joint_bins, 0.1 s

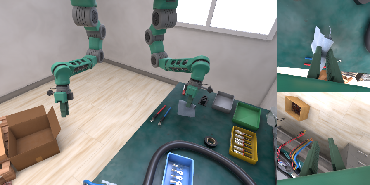R joints 13 -45 54 96 157 97 45, 417 -300 834, 42 2 -91, -91 -5 -42, 24. L joints 26 -37 59 91 133 140 -20, 352 376 871, 11 -7 -99, 83 -54 13, 13. Torso joints 281. Base. Camera 1042 81 1439, -82 1 -57, 0 100 3

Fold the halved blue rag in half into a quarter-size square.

128 128 128 128 128 128 128 60 128 128 128 128 128 128 128 17 128 128 128 128
